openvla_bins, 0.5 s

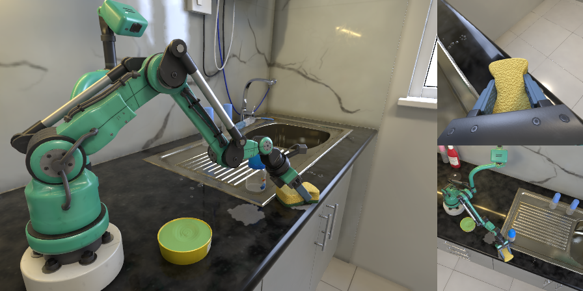R 207 116 664, 63 65 42, 29 31 -91, 42. Camera 342, 2 -95 -32

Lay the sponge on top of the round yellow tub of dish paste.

154 121 150 128 110 121 131
